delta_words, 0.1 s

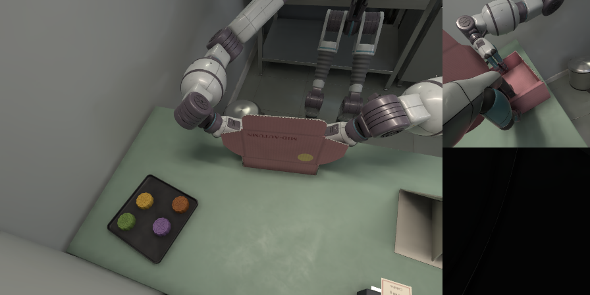R -15 737 497, 10 100 0, 98 -10 -15, 3, tips 22 46 153, 30 70 154, 6 69 154. L 212 737 448, 0 100 0, 98 0 -21, 5, tips 22 -48 150, 30 -73 153, 6 -74 152. Base. Camera 1654, -11 82 56, 99 14 0

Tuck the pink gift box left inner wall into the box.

R down 8 tipaway 0 close 3t501524491i499481492m501492497 L down 2 near 1 tipaway 2 tipleft 9 close 5t503481492i500510496m500505498 B500500500
